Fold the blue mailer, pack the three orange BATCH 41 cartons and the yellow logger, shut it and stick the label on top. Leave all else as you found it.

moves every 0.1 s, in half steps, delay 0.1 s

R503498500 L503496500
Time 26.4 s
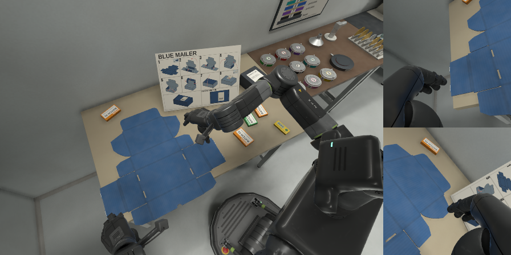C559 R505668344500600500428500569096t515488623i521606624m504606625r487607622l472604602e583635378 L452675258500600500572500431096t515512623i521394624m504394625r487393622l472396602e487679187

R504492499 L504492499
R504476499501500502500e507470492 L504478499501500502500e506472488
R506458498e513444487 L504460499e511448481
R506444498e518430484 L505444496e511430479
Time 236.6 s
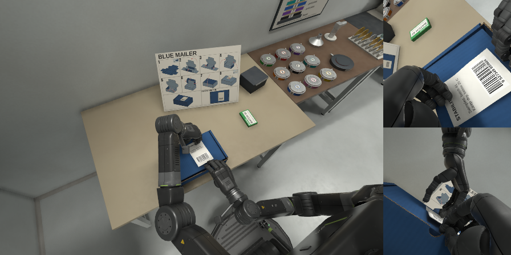C559 R519702317462568563466426559000t514559613i522564625m504565625r488562622l473565609e620714284 L499697343489599494412487453040t515481624i521425625m504427625r488425622l472424609e487664265

R490556503t504448513i499498500r499500500e501498517 L501512489i500498501
R491556505t505443512m501495501 L509512475m500495501
R495502504499500498500t506440512r499501499 L492504509499500498500m500495501
Rt508439511 L483504521
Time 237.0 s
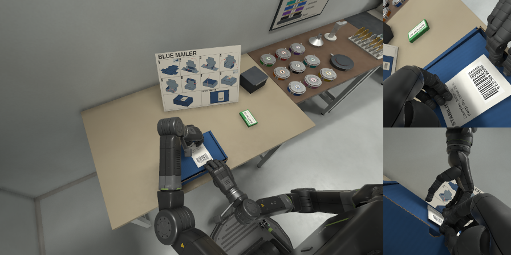C559 R519702316462570561465428560000t514557614i521563626m504564625r487563622l473565609e618713288 L501697341488599495413487453040t515481624i520426626m504425625r488425622l472424609e487665262

R496512501t509443509m500499500r500501500
Rt510450505m500501500 Li500499500m499498501
Rt510451505i500501500m500502500 Lm499499501
Rt510451505
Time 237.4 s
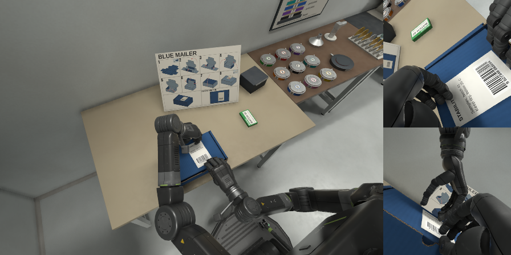C559 R518699318462569562466427560002t516545620i521562625m504562625r487564622l473565609e617713288 L499696344489599495412488453041t515481624i521425626m504423626r488425622l472424609e487664265

Lm500500501
Rt510451505
R497528492498498497500t510450504
R498514497499500498500 Lm499500500
R499500498499500498500 Lm499500500
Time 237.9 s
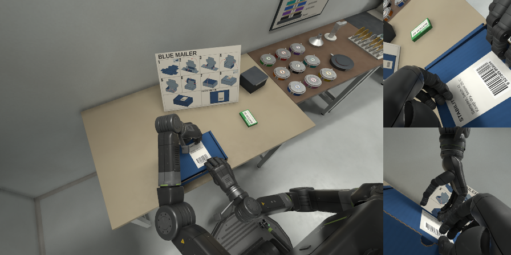C559 R519699318462569562467427560004t517544620i521563625m504563625r487564622l473565609e618713288 L499696344489599495412488453041t515481624i521425626m504424626r488425622l472424609e488664265

R498492494e498496507 Lm499501500
R500492487e494494515 Li500499500
R505492474e491492517
R508494458496500495500t501470500e487492515 Lm501500500
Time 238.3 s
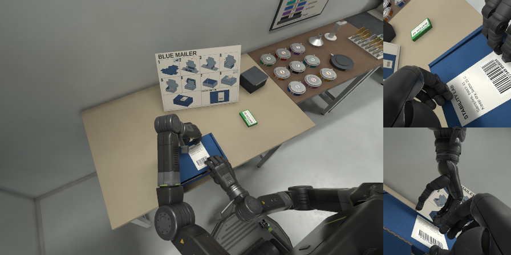C559 R519695318462568562467427560022t523526625i521563625m504563625r487564622l473565609e616712290 L499696344489599495412488453040t515481624i521426626m503426626r488425622l472424609e488664264

R511506446494500492500t498475500e482490516 Li500498500
R510526444493500491500t496481500e485490514
R506552462494500492500t496486500e502498506
R500574487t499489500e517504499 Li500501500
